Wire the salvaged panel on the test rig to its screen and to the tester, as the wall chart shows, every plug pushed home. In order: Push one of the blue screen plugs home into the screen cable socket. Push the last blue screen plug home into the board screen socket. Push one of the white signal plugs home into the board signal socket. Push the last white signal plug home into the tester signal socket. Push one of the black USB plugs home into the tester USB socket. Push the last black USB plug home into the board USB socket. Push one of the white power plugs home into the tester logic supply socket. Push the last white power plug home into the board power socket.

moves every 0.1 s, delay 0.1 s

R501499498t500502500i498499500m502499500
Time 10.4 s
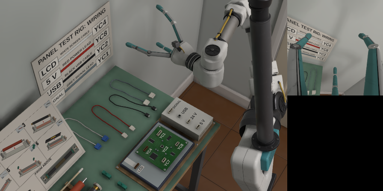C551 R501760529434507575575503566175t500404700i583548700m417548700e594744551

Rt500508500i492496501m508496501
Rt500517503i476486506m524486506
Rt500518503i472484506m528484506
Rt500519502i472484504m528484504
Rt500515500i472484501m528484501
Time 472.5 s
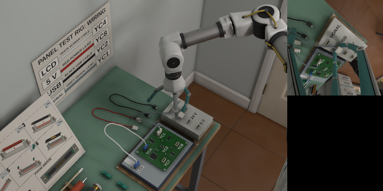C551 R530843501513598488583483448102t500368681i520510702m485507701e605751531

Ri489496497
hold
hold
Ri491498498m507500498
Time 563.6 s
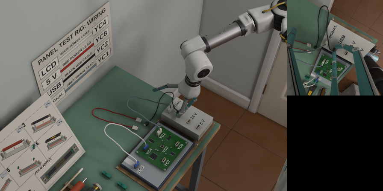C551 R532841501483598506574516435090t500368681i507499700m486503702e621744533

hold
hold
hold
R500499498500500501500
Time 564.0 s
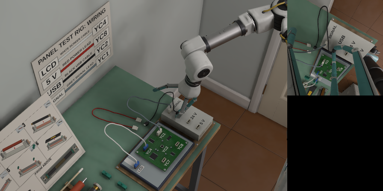C551 R532841501484598506574516435090t500368681i504499699m483504703e621744533

Ri506503500m510502495
Ri509505500m512503494
Ri512507500
Ri507506500m508501497
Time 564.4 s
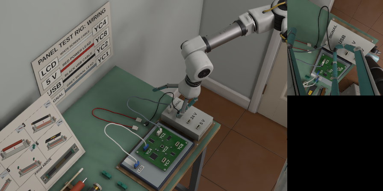C551 R531841501483598505574517435093t500368681i514503699m490507698e621744533

R501499499i498503499m506501497
Ri489498499m507501497
Ri483495499m507501496
Ri485495500
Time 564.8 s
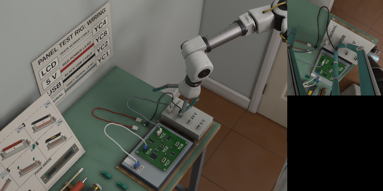C551 R531841501483598505574517435093t500368681i514505700m492508697e621744533

Ri483494498m508501496
Ri478493495m509500496
Ri477494491m510500495
Ri481499491m510499495
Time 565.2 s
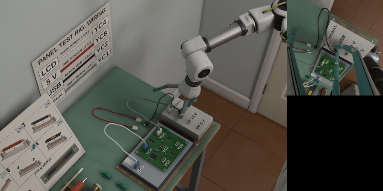C551 R531841501483598505574517435090t500368681i500494698m493515695e621744533

hold
Ri521510506m503498498
Ri525507508
Ri521508507
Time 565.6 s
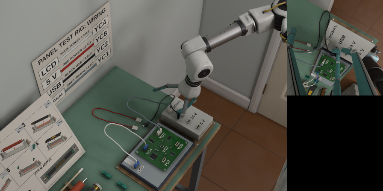C551 R531841501483598505574517435088t500368681i506501698m501513691e621744533

Ri505504502
Ri498502500
hold
hold
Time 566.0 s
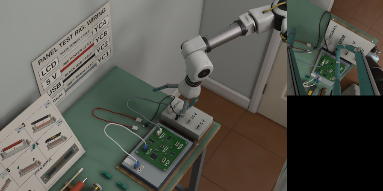C551 R531841501483598505574517435091t500368681i510505700m501512691e621744533

hold
R501495498
R501492498
R501489498
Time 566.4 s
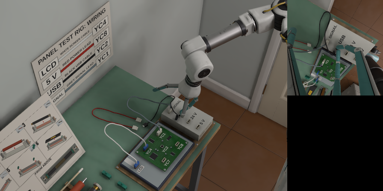C551 R532840501483598505574517435091t500368681i510505700m501512691e621744533

R501489498
R501491498
hold
hold
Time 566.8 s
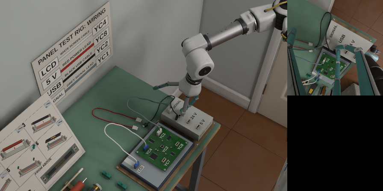C551 R532838500483598505574517435091t500368681i510505700m501512691e622743533

hold
hold
Ri504503499m487499504
hold
Ri505503499m487499504
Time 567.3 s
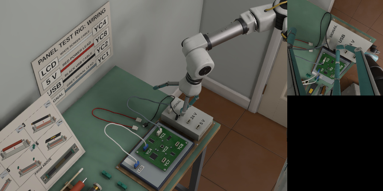C551 R532838500483598505574517435094t500368681i512507699m492511694e622743533

Ri506504500m491499503
Ri507504501
Ri506503501m495500502
Rm496501502
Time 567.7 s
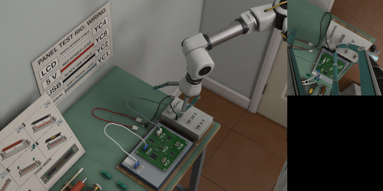C551 R532838500483598505574517435104t500368681i520512700m483510697e622743533

Rm497502502
Rm497502502
hold
hold
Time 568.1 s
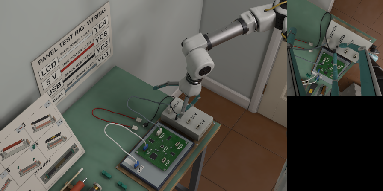C551 R532838500483598505574517435107t500368681i521512700m479512699e622743533

hold
hold
R501498497501497501500
R501497495503494502500
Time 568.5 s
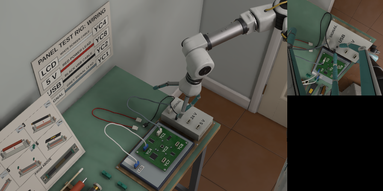C551 R532838500483598505574517435107t500368681i521512700m479512699e622743533

R501496493505489504500
R501495491506485506500
R501495490507482507500e512499500
R501495490507481508500e515497500
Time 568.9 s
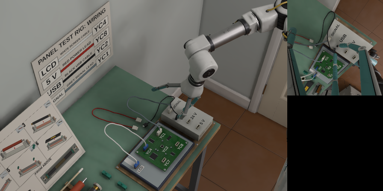C551 R532837499477597508581524447107t500368681i521512700m479512699e624743533

R501495490508481508500e515498500
R501495490507481507500
R501495491507484506500
R500496492505487505500
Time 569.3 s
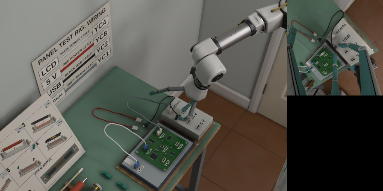C551 R531835496467594510588534467107t500368681i521512700m479512699e628743533

hold
R500498496502495502500
R501498498501498501500
hold
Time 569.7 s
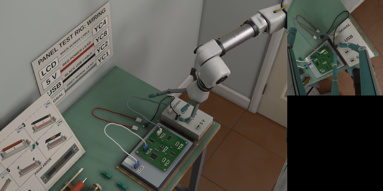C551 R531835495464593510589538474107t500368681i521512700m479512699e629743533

hold
hold
Rt500507505
Rt500511507
Rt500511507
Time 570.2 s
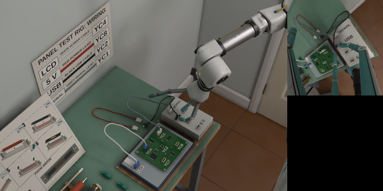C551 R531835495464593510589538474105t500372684i521512700m479512699e629743533

Rt500511506
Rt500511506
Rt500511506
Rt500512505
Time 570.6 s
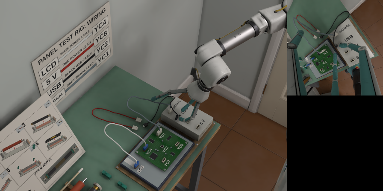C551 R531835495464593510589538474095t500387693i521512700m479512699e629743533

Rt500512505
Rt500512505
Rt500512504
Rt500512504
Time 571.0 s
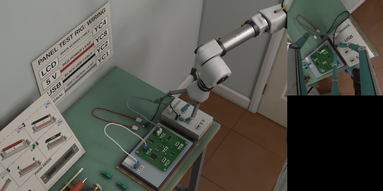C551 R531835495464593510589538474085t500402700i521512700m479512699e629743532

Rt500512504
Rt500512503
Rt500512503
Rt500497498i498499500m502499500
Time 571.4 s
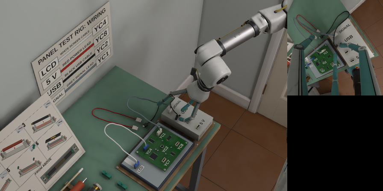C551 R531835495464593510589538474074t500418704i521512700m479512699e629743533

Rt500497498
Rt500512502
Rt500512502
Rt500512502
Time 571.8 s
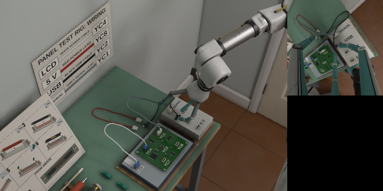C551 R531835495464593510589538474066t500425705i519511700m481511699e629743533

Rt500513501
hold
Rt500512501
Rt500512500
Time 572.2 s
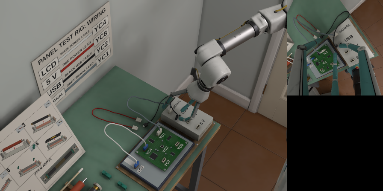C551 R531835495464593510589538474056t500441706i519511700m481511699e629743533

Rt500512500
Rt500512500
Rt500509499
Rt500507499
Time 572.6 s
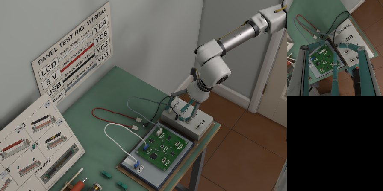C551 R531835495464593510589538474046t500456707i519511700m481511699e629743533

Rt500505499
Rt500505499
R500499499500500499500
R499500500499500497500t500504498
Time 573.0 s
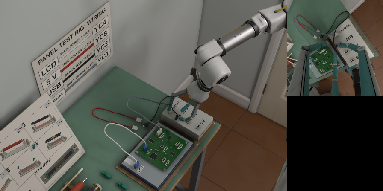C551 R531835495464593510589538474041t500463705i519511700m481511699e629743533

R498500500497499493500t500504498
R496501501495498488500t500504498
R494502502493498484500t500505498
R493502503492498481500t500505498
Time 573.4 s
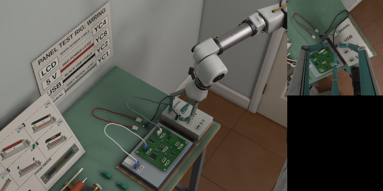C551 R531835496471596507592530474038t500468703i519511700m481511699e624742532

R493503503492498482500t500505498
R495504501494498487500t500505498
R497506500496499493500
R500507499
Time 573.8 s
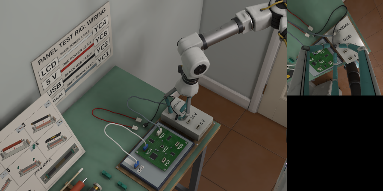C551 R530837496489599498596511475033t500475700i519511700m481511699e616742532

R501508499
R501508499
R500509498
R500507498
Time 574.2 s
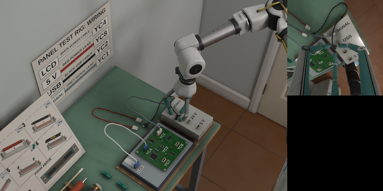C551 R530840496490599497596509475033t500476700i519511700m481511699e615743532

R500506498
hold
hold
hold
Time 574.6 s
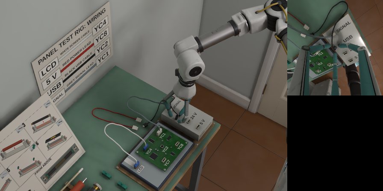C551 R530842496490599497596509474033t500476700i519511700m481511699e615744532

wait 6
Rt500506500i494497500m505497500
hold
Rt500506500m505497500
Rt500504500i499499500
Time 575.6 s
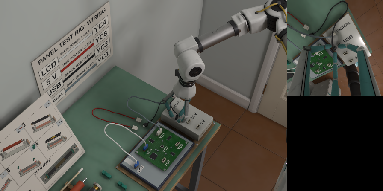C551 R530842496490599497596509474022t500481700i514508700m485509699e615744532

hold
hold
hold
hold
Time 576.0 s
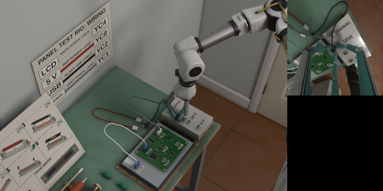C551 R530842496490599497596509474018t500484700i513508700m487508699e615744532

hold
Rt500505500i495497500m505497500
hold
Rt500506500i495497500m505497500
